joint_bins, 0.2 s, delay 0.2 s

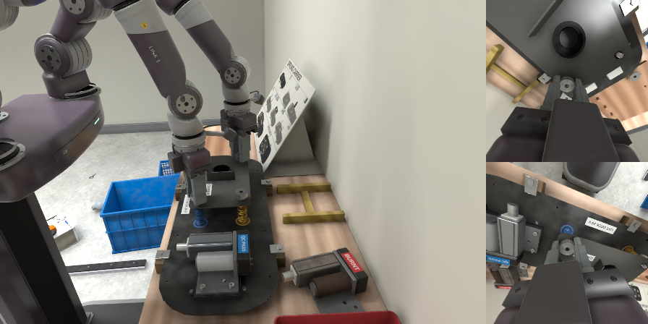R joints -17 30 28 103 1 20 167, 401 -84 82, 0 0 -100, -50 87 0, 28. L joints -12 40 26 78 0 36 -130, 501 97 84, 0 0 -100, -62 79 0, 27. Torso joints 763. Base. Camera 512 -696 497, -1 88 -48, 100 -2 -5

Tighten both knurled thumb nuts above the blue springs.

128 128 128 128 128 128 128 43 128 126 128 129 128 129 94 4 128 128 128 128
